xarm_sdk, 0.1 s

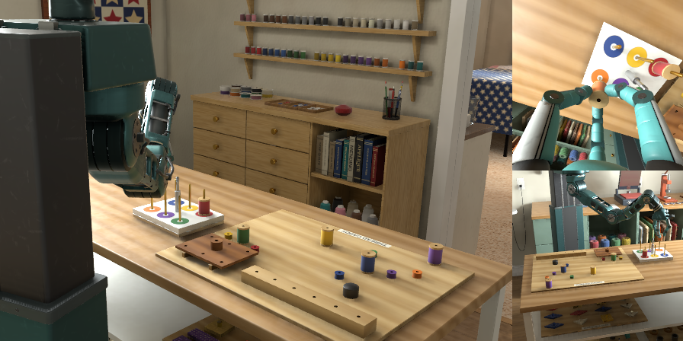R 613 282 968, 7 4 -100, -47 -88 -7, 24, tips 0 -18 152, 19 11 152, -19 11 152. Base. Camera -633 -582 1404, 88 39 -27, 42 -91 2
arm.set_servo_cartesian([612.6, 282.4, 967.6, -175.9, -2.3, -28.3])
arm.set_gripper_position(140)
arm.move_thumb(0.0, -18.0, 152.3)
arm.move_index(18.9, 10.9, 152.0)
arm.move_middle(-18.6, 10.7, 152.2)
base.move(0.0, 0.0, 0.0)

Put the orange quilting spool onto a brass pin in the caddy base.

arm.set_servo_cartesian([612.8, 282.4, 948.7, -175.9, -2.3, -28.3])
arm.set_gripper_position(55)
arm.move_thumb(0.0, -7.8, 147.3)
arm.move_index(4.9, 4.4, 145.6)
arm.move_middle(-3.6, 3.8, 145.2)
base.move(-0.1, 0.0, 0.0)
